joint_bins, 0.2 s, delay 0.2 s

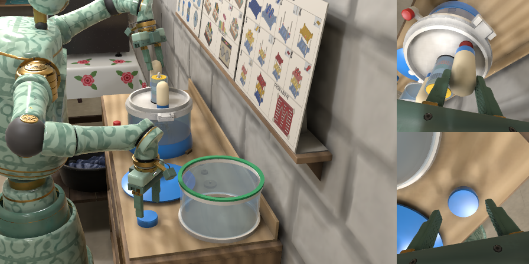R joints 100 97 -101 117 112 -93 -92, 363 -480 65, 1 1 -100, -64 -77 -1, 71. L joints 120 33 -86 112 131 -94 48, 469 52 278, 17 -30 -94, 87 50 0, 39. Torso joints 242. Base. Camera 222 -1633 848, 21 87 -44, 97 -23 2

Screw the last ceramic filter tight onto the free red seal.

128 128 128 128 128 128 128 165 126 129 127 130 124 130 128 67 128 128 128 128
